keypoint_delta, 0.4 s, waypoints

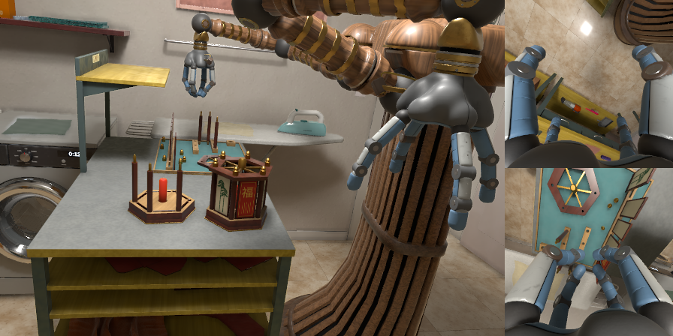R -210 262 1665, 0 100 -1, -96 1 27, 28, tips 0 -24 178, 23 0 179, 0 24 178, -23 0 178. L 297 203 571, 0 100 0, -2 0 100, 195, tips 0 110 179, 110 0 179, 0 -110 179, -110 0 179. Base. Camera 544, 3 33 94, 99 -10 0

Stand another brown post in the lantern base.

R502563641494499496507499506t500501500i500500500m500500500r500500500 L500500501 B500500500
